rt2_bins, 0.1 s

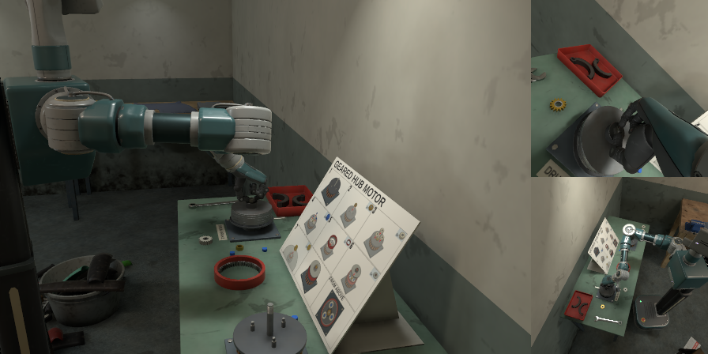R 540 -14 90, 0 1 -100, 99 -15 0, 5, tips 19 33 106, 18 61 107, 7 45 63, -10 43 56, -22 42 51. Base. Camera -41 -1104 585, 47 82 -32, 87 -50 1

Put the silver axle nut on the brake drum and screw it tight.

0 127 128 128 128 128 85 255 128 128 128 128 128 128 128 128 128 128 128 128 128 128 128 128 128 128
